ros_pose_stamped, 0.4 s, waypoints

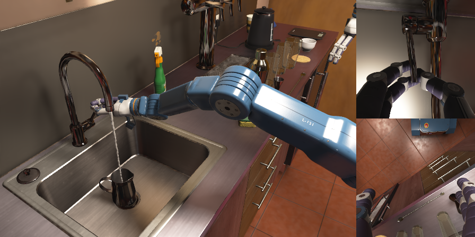R 548 -223 1132, 0 0 -100, 0 100 0, 126, tips 0 -75 146, 12 74 147, -12 74 147. L 708 726 1046, 63 76 -16, -76 65 9, 0, tips 0 4 144, 12 -13 150, -12 0 145. Camera -187 785 1566, 77 -31 -56, -38 -92 -1
right_pose: {position: {x: 0.5479, y: -0.2235, z: 1.1317}, orientation: {x: 0.000, y: -1.000, z: 0.001, w: 0.002}}
right_gripper: {position: 0.1261}
right_thumb: {thumb_x: 0.0000, thumb_y: -0.0749, thumb_z: 0.1456}
right_index: {index_x: 0.0115, index_y: 0.0736, index_z: 0.1467}
right_middle: {middle_x: -0.0115, middle_y: 0.0736, middle_z: 0.1467}
left_pose: {position: {x: 0.7079, y: 0.7257, z: 1.0461}, orientation: {x: -0.291, y: 0.703, z: 0.304, w: 0.573}}
left_gripper: {position: 0.0000}
left_thumb: {thumb_x: 0.0000, thumb_y: 0.0043, thumb_z: 0.1443}
left_index: {index_x: 0.0115, index_y: -0.0126, index_z: 0.1500}
left_middle: {middle_x: -0.0115, middle_y: -0.0004, middle_z: 0.1446}

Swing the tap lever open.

right_pose: {position: {x: 0.5466, y: -0.2251, z: 1.1322}, orientation: {x: 0.000, y: -1.000, z: 0.000, w: 0.001}}
left_pose: {position: {x: 0.6991, y: 0.7182, z: 1.0390}, orientation: {x: -0.294, y: 0.709, z: 0.308, w: 0.562}}
left_thumb: {thumb_x: 0.0000, thumb_y: -0.0153, thumb_z: 0.1325}
left_index: {index_x: 0.0115, index_y: 0.0133, index_z: 0.1370}
left_middle: {middle_x: -0.0115, middle_y: 0.0120, middle_z: 0.1378}
